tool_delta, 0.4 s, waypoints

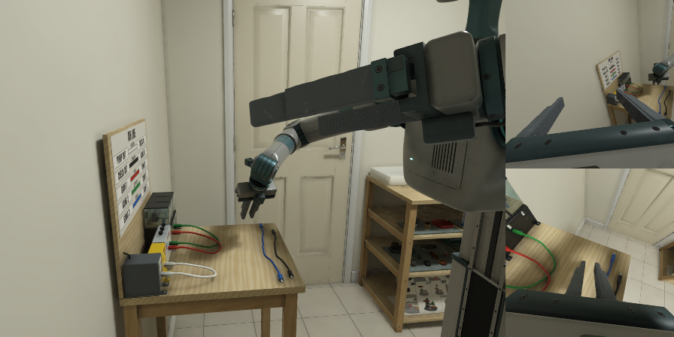R -18 439 1132, -22 81 55, 93 1 36, 22. L 53 31 367, -78 23 58, 62 16 76, 128. Base. Camera 1380, 0 23 97, 100 0 0

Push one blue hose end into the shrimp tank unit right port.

R501574542482502521500 L500500500 B500500500
